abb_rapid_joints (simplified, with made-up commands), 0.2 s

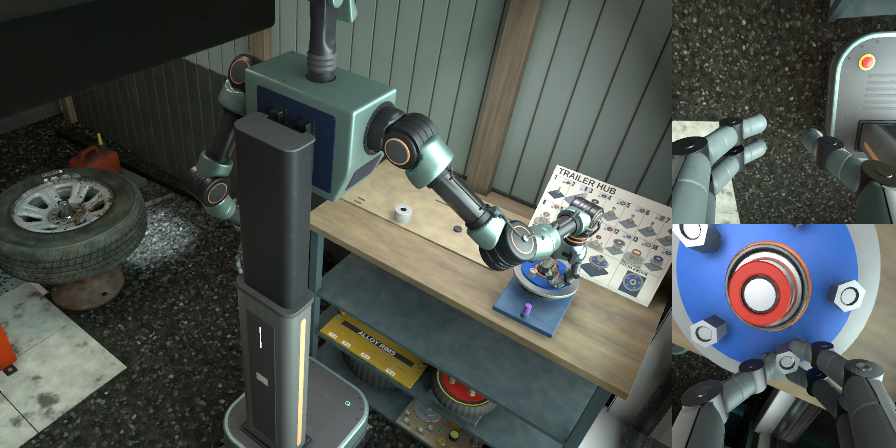R joints 6 54 75 53 -87 47, 421 -584 979, 0 0 -100, 52 -86 0, 5, tips 0 -12 146, 12 12 147, -12 8 146. L joints -32 8 72 0 -41 89, 104 330 659, -2 12 -99, -8 -99 -12, 30, tips 0 24 145, 12 -23 147, -12 -23 147. Torso joints 886. Base. Camera -889 -731 2028, 64 45 -62, 61 -79 6
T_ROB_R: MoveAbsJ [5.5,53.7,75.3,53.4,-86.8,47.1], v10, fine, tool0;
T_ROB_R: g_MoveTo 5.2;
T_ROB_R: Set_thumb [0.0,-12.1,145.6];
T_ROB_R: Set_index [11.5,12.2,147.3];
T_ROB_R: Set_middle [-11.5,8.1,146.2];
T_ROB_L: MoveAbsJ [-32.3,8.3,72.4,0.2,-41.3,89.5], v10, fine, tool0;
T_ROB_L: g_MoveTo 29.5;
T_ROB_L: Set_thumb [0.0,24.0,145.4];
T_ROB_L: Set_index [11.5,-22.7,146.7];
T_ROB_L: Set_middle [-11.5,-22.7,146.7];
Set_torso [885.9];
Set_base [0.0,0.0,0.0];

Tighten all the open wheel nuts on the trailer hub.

T_ROB_R: MoveAbsJ [5.9,53.3,74.9,53.0,-86.9,54.1], v10, fine, tool0;
T_ROB_R: g_MoveTo 0.0;
T_ROB_R: Set_thumb [0.0,-8.1,144.5];
T_ROB_R: Set_index [11.5,8.1,146.2];
T_ROB_R: Set_middle [-11.5,7.2,146.0];
T_ROB_L: MoveAbsJ [-32.3,8.3,72.5,0.1,-41.4,89.5], v10, fine, tool0;
T_ROB_L: g_MoveTo 29.7;
T_ROB_L: Set_thumb [0.0,24.3,145.5];
T_ROB_L: Set_index [11.5,-23.0,146.8];
T_ROB_L: Set_middle [-11.5,-23.0,146.8];
Set_base [0.1,-0.1,0.0];
